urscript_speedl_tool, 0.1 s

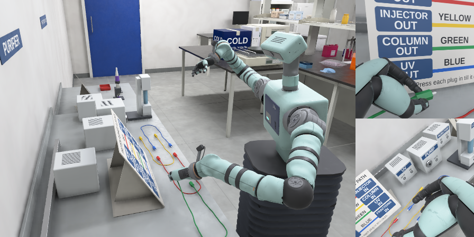R 109 349 1418, -30 45 -84, -77 40 49, 37, tips 13 4 105, 13 71 105, 5 37 63. L -8 648 941, -21 65 73, 93 -10 36, 4, tips 13 -27 104, 13 -49 105, 5 -38 54. Base. Camera 1582, 0 39 92, 100 -1 0

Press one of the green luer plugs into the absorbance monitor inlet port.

speedl(in_tool([-0.044, 0.083, 0.090, 0.10, 0.09, 0.68]), a=5) # right
rq_move(174) # right
set_thumb([0.000, 0.041, 0.002]) # right
set_index([0.000, -0.020, 0.003]) # right
set_middle([0.000, 0.000, 0.000]) # right
speedl(in_tool([0.137, 0.043, -0.062, -0.06, 0.09, -0.04]), a=5) # left
rq_move(254) # left
set_thumb([0.000, 0.000, 0.000]) # left
set_index([0.000, 0.000, 0.000]) # left
set_middle([0.000, 0.000, 0.000]) # left
set_base([0.000, 0.000, 0.00])
